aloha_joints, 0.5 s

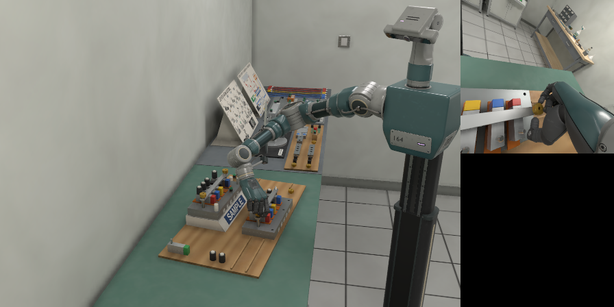R joints -20 67 6 92 106 -68 -89, 367 -400 84, 5 0 -100, 26 97 1, 18, tips 17 24 106, 17 70 108, 6 43 74, -10 40 66, -21 39 59. Torso joints 843. Base. Camera 1581 572 959, -69 -62 -38, -67 74 -1
[-0.346, 1.167, 0.106, 1.605, 1.847, -1.192, -1.547, 0.19, 0.017, 0.024, 0.106, 0.017, 0.070, 0.108, 0.006, 0.043, 0.074, -0.010, 0.040, 0.066, -0.021, 0.039, 0.059, 0.843, 0.000, 0.000, 0.000]

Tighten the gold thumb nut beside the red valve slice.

[-0.095, 1.161, -0.096, 1.515, 1.820, -1.413, -1.788, 0.12, 0.018, 0.029, 0.106, 0.016, 0.068, 0.108, 0.006, 0.044, 0.073, -0.010, 0.040, 0.066, -0.021, 0.039, 0.059, 0.843, 0.000, 0.000, 0.000]
